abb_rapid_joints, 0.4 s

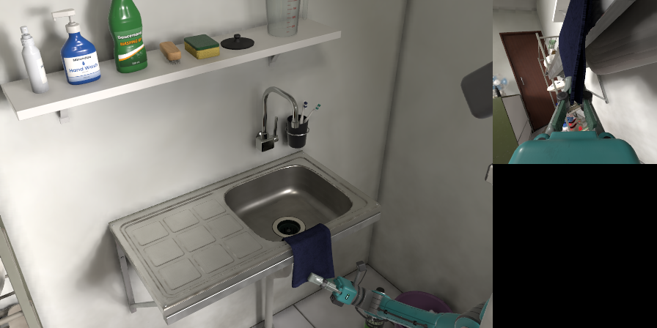R joints 2 11 49 132 -81 -113, 867 146 716, 50 71 50, 87 -41 -28, 4. Camera 87 851 1790, 71 -44 -54, -54 -84 -2
MoveAbsJ [2.4,11.2,49.2,132.4,-80.7,-113.1], vmax, fine, tool0;
g_MoveTo 3.5;

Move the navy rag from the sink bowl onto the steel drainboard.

MoveAbsJ [2.5,10.4,51.0,132.0,-79.7,-111.5], vmax, fine, tool0;
g_MoveTo 0.0;
